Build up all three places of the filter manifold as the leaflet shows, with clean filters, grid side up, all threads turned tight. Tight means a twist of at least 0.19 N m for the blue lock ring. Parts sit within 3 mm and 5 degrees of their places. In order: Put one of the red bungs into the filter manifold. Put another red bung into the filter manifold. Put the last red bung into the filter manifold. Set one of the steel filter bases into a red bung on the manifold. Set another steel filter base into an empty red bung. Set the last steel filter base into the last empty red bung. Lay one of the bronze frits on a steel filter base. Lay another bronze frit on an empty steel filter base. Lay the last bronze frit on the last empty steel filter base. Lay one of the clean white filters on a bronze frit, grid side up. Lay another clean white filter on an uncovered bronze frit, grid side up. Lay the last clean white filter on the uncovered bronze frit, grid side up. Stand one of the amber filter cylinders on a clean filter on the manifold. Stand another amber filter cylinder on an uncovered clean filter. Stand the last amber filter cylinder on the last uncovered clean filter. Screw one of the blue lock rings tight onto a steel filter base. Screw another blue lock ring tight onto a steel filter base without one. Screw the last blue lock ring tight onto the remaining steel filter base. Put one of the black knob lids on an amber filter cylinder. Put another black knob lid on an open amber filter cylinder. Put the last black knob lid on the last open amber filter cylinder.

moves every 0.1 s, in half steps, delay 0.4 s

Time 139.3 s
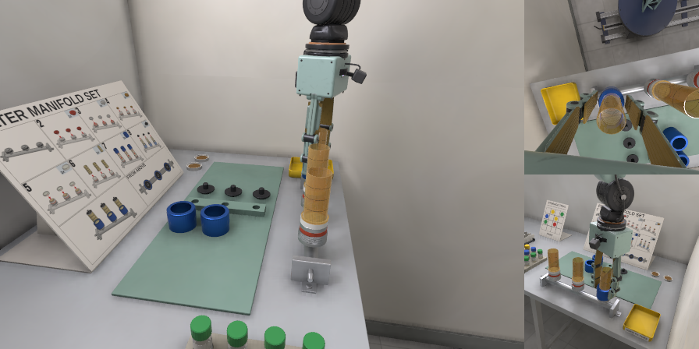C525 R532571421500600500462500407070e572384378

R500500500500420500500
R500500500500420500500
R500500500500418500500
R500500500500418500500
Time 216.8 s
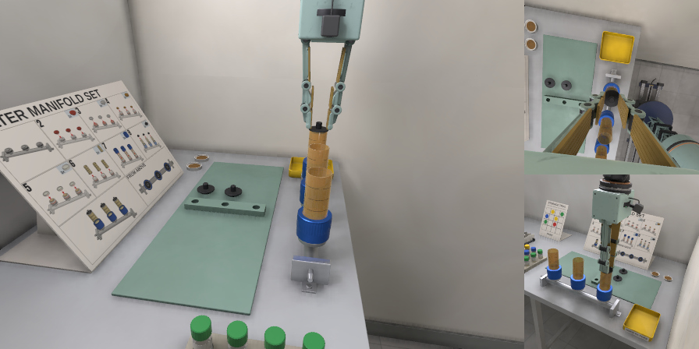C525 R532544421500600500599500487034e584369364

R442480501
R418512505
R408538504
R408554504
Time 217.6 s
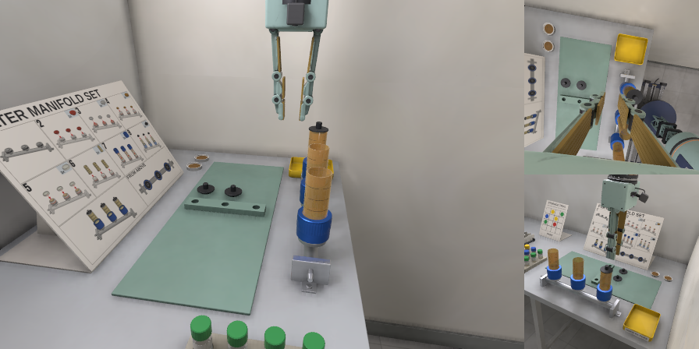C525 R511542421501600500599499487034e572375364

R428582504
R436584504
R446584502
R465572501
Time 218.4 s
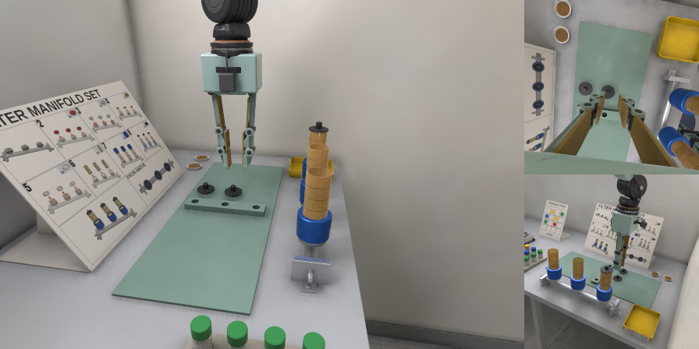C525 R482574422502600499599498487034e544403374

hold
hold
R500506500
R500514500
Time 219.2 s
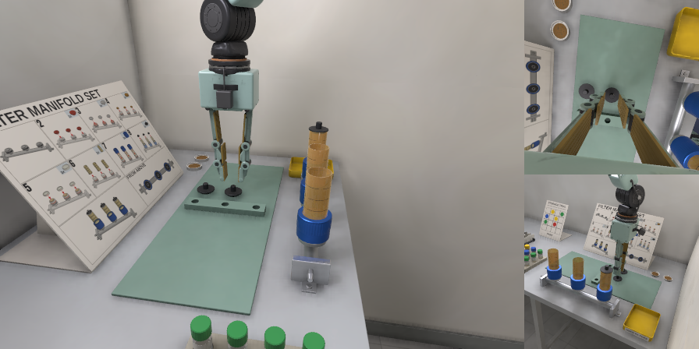C525 R481580422500600500599500487034e543405375

R500518500
R500510500
hold
hold
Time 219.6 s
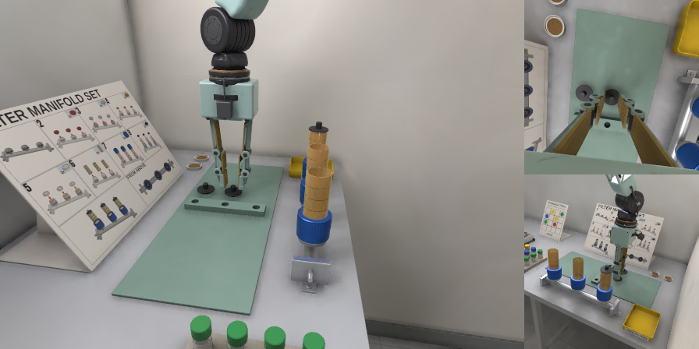C525 R481586422500600500599500487034e540410377

hold
R500500500500500500475
hold
hold
hold
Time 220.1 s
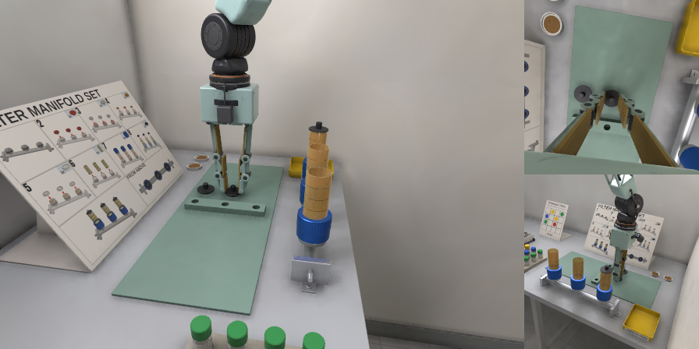C525 R481587422500600500599500487034e540410377

hold
hold
R500496500
R500490500
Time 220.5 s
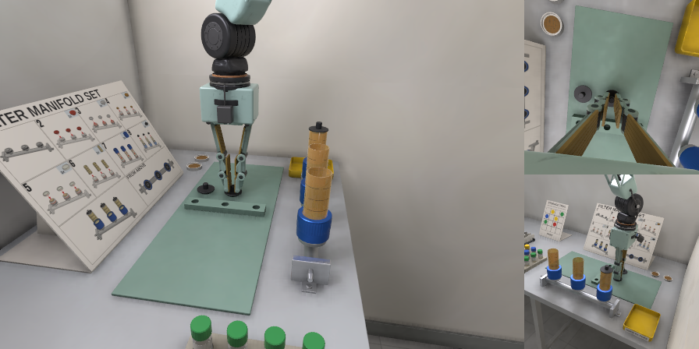C525 R481587422500600500599500487013e540410377

R507474496
R518454487
R533432476
R545420469
R555414462
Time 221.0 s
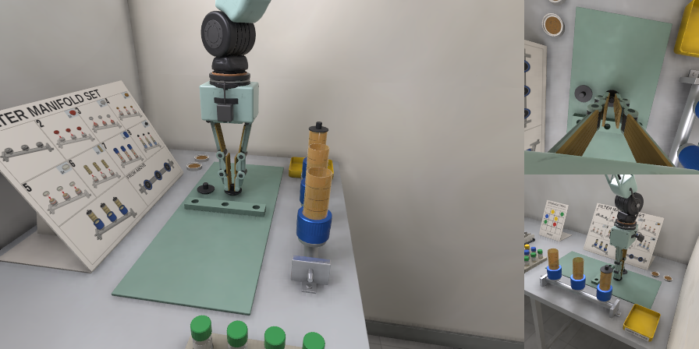C525 R482585422500600500599500487013e541409377

R560414461
R562418458
R564420457
R565422455
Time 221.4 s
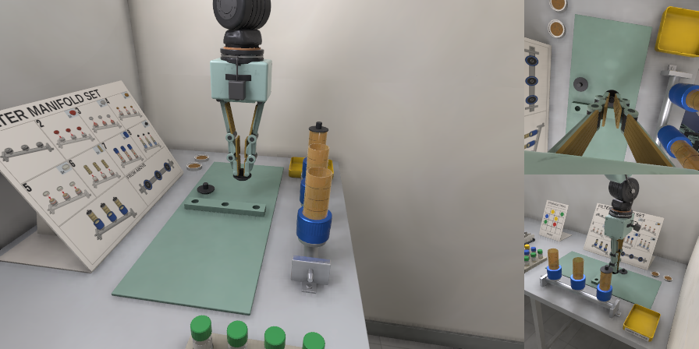C525 R491569416498600501599502487013e552393369

R567422454
R570426451
R572432451
R572448451
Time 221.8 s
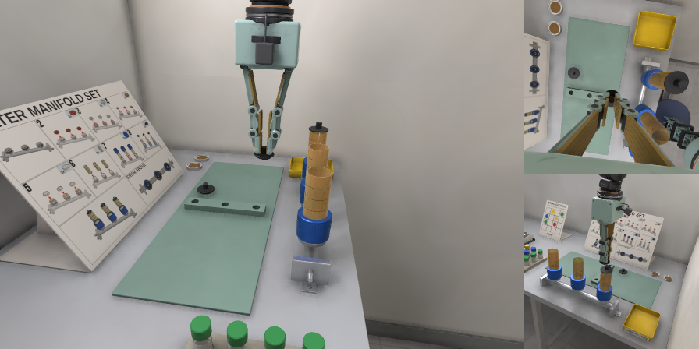C525 R503553408498600501599502487013e562380362

R570470454
R554498464
R530520479
R511528492
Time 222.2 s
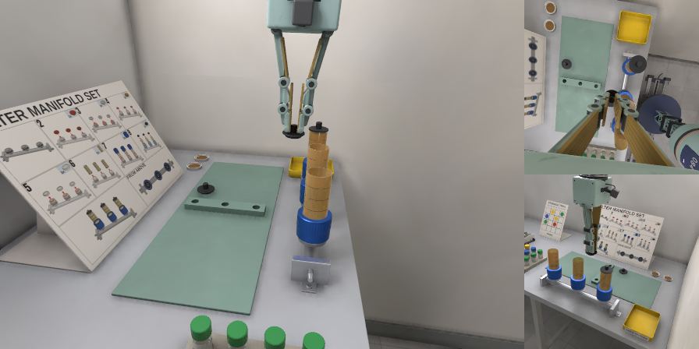C525 R520537396498600501599502487013e582363347

R503520497
R501506499
R500500500
hold
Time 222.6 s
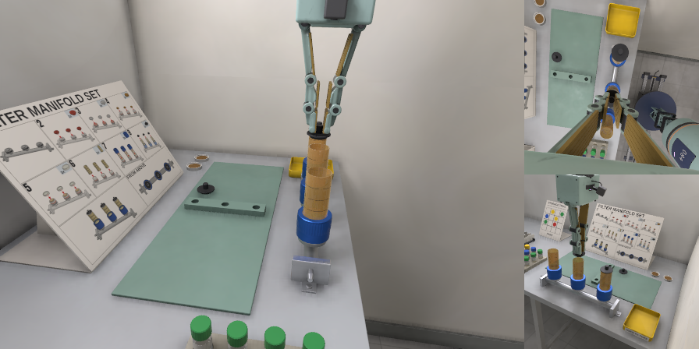C525 R527539391500600500599500487013e584361346

hold
R500504500
R500510500
R500516500
R500518500
R500514500
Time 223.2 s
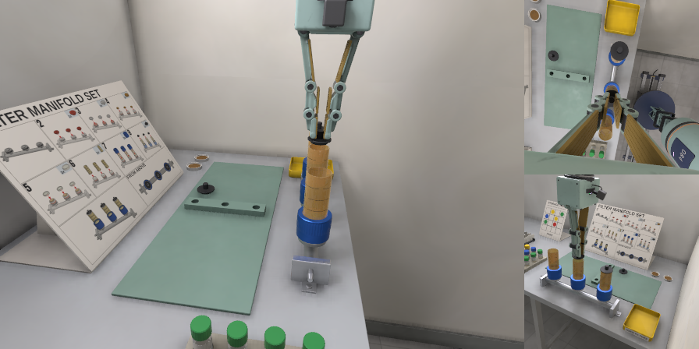C525 R528540391500600500599500487013e583362346

R500508500
hold
hold
R500500500500500500521
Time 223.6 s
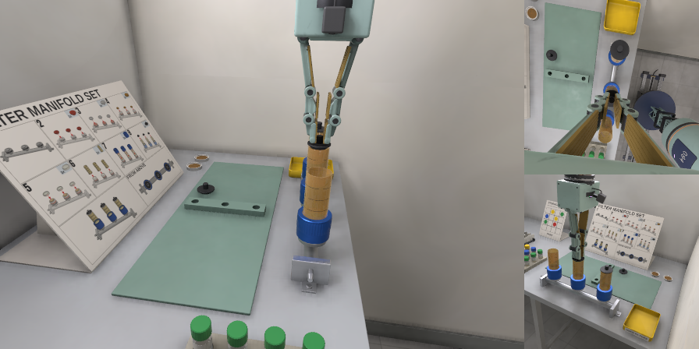C525 R528543391500600500599500487013e581363348

hold
hold
hold
hold
hold
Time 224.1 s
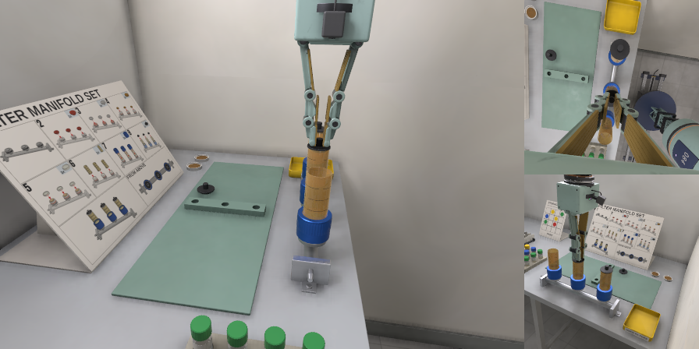C525 R528544391500600500599500487013e581363348

hold
R500494500
R499486501
R493468504
R480458511
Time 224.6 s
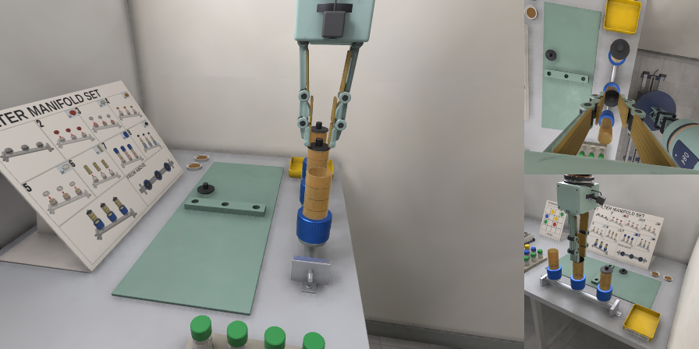C525 R528544391500600500599500487034e581363348

R453470524
R426496539
R412524548
R411540549
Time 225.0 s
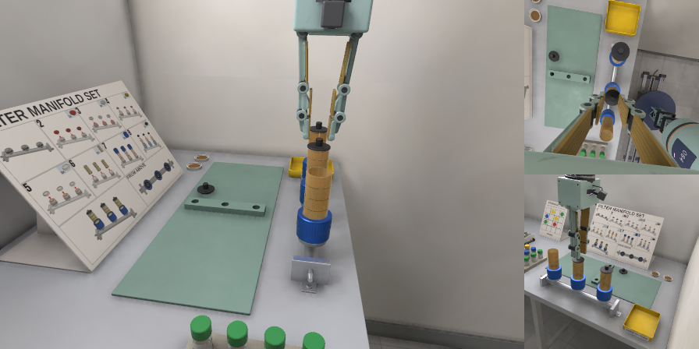C525 R526538392500600500599500487034e584362346

R411548549
R411554549
R413556546
R413560546
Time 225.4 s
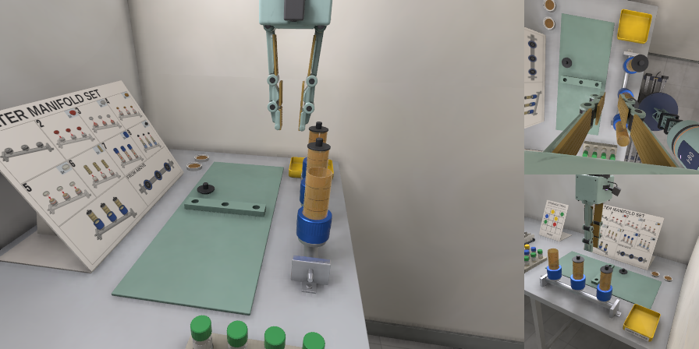C525 R509540401501600499599499487034e572370353

R418562545
R418566545
R419568543
R423570542
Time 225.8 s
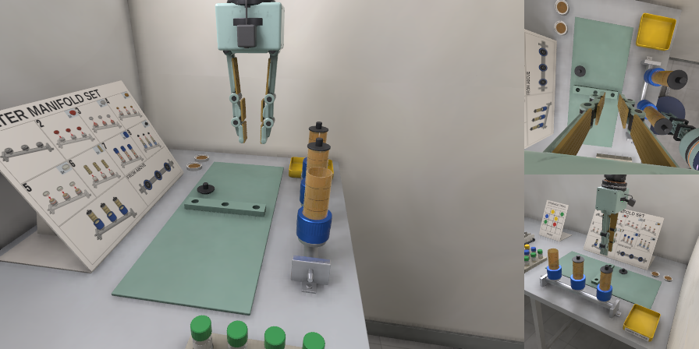C525 R490552411502600499599498487034e556385362

R430570538
R438568534
R457556522
R476542513
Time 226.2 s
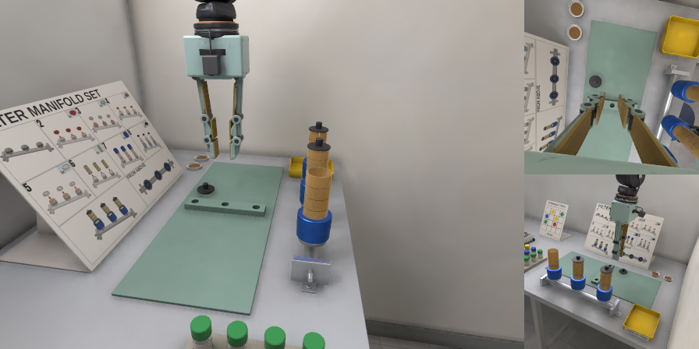C525 R473566420502600499599497487034e543402370

R489524506
R494512503
hold
hold
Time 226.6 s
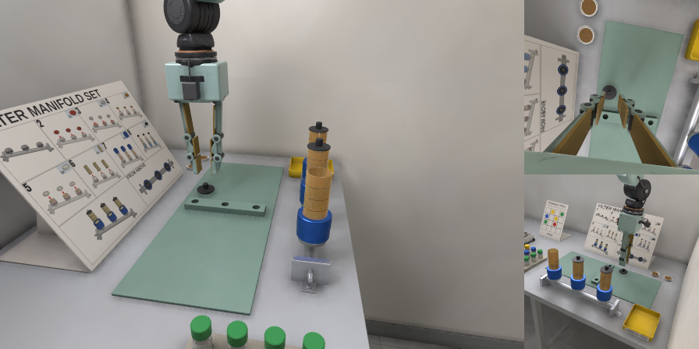C525 R464577425502600499599498487034e535414375

R500508500
R499514501
R499522501
R497524500
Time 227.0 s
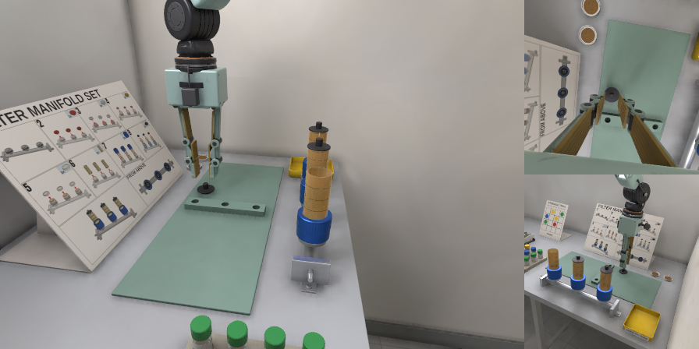C525 R463579425500600500599500487034e534415375

R497528500
R500526500
R501518501
R500510500
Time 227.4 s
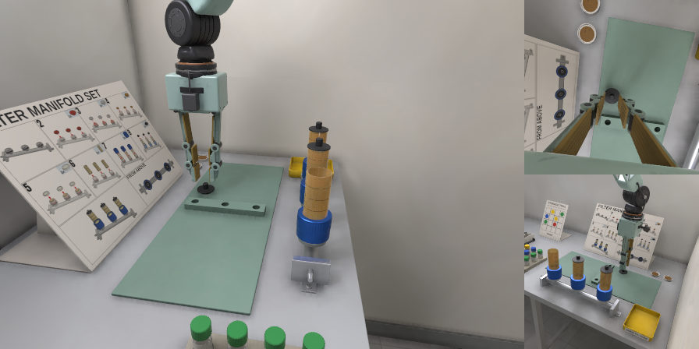C525 R463583425500600500599500487034e533417376

hold
hold
hold
R500500500500500500476
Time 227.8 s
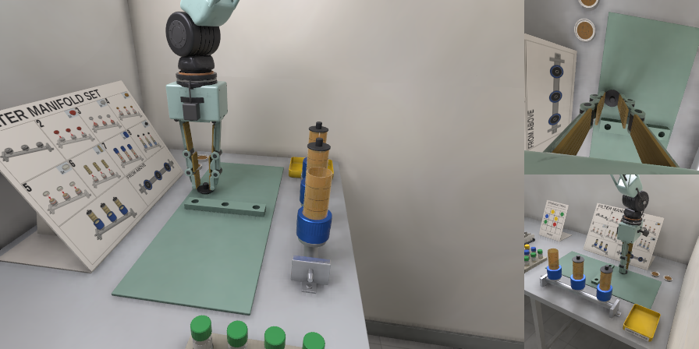C525 R463587425500600500599500487034e532420377

hold
hold
hold
hold
R500500500500500500496
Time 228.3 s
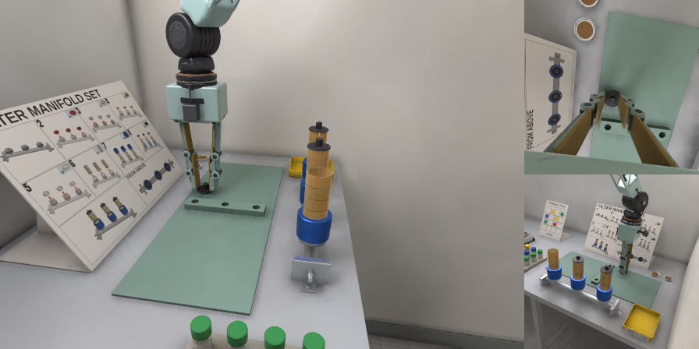C525 R463587425500600500599500487031e532420377

hold
R500494500500500500496
R503484497
R514468486
R526452472
R540438455
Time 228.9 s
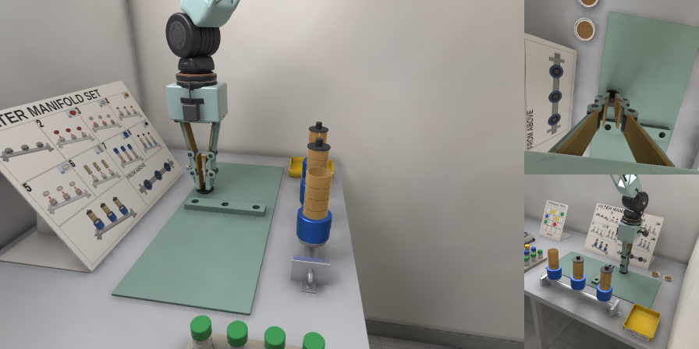C525 R463587425500600500599500487013e532420376

R553434442
R561434437
R563436435
R563438433
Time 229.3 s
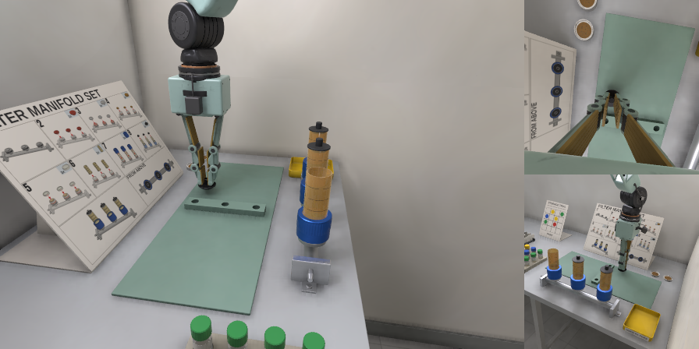C525 R465581422499600501599501487013e535413374

R563440433
R563440433
R564442431
R565444430
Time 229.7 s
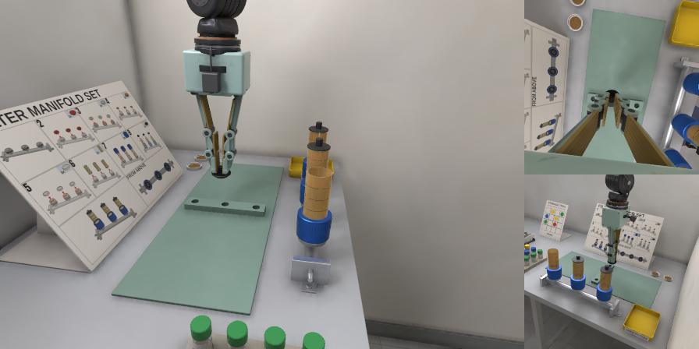C525 R478567409498600502599502487013e545395364

R564448431
R565448430
R567450428
R568454427
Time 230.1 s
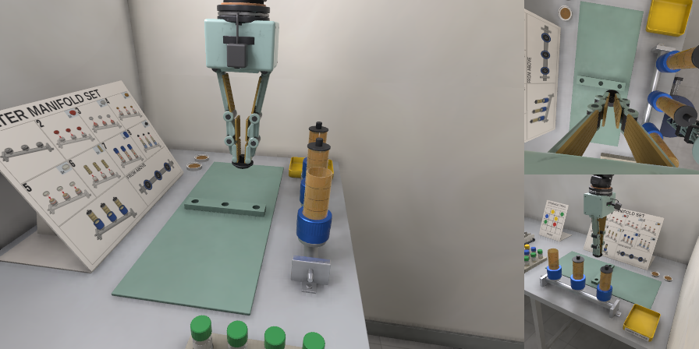C525 R493553393498600502599502487013e560376350

R568460427
R567472428
R560486435
R543506455
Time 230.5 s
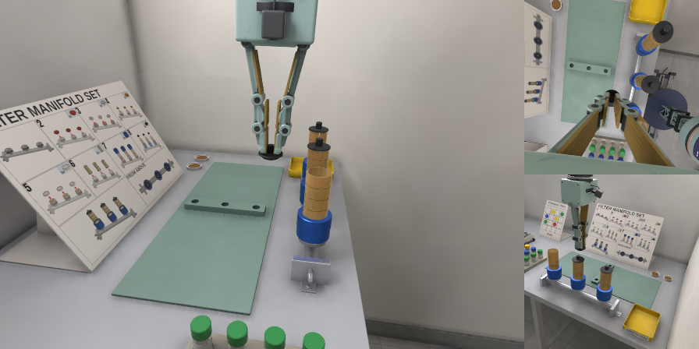C525 R508542378498600502599502487013e574364338

R523520475
R507520490
R501510499
R500502500
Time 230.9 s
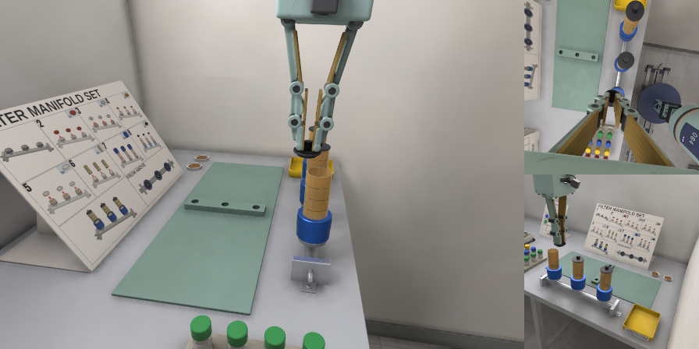C525 R521537364499600502599502487013e584357329

hold
hold
hold
R500506500
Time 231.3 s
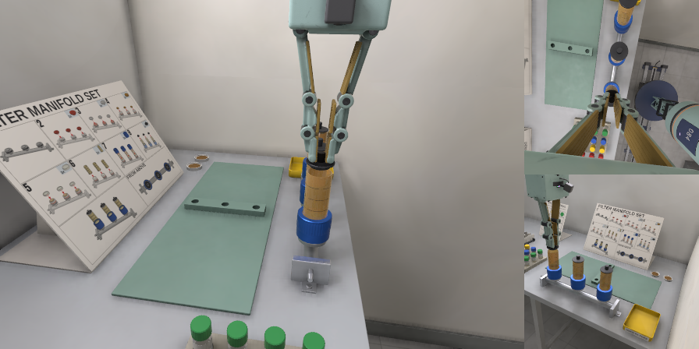C525 R523540362500600500599500487013e582358330

R500510500
R500516500
R500516500
R500512500
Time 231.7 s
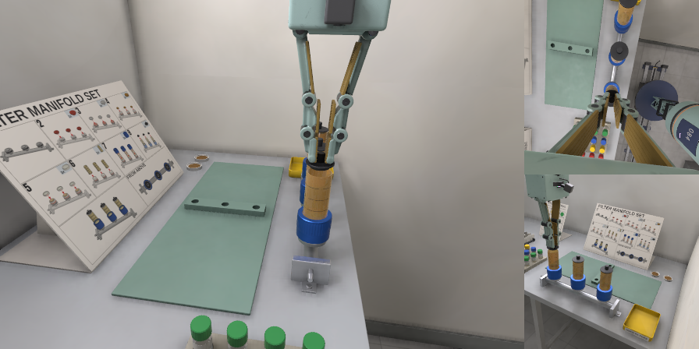C525 R523540362500600500599500487013e582358330

R500506500
hold
hold
hold
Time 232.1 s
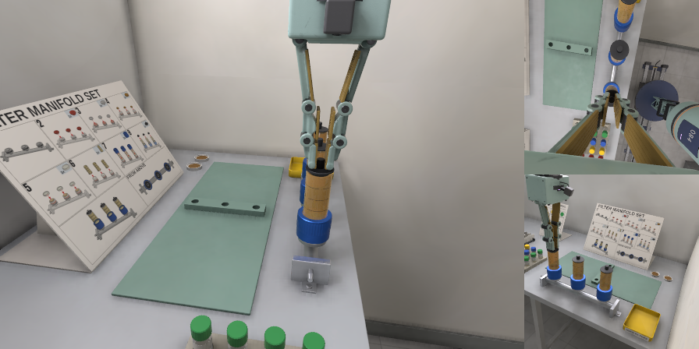C525 R523543362500600500599500487013e579360332

R500500500500500500532
hold
hold
hold
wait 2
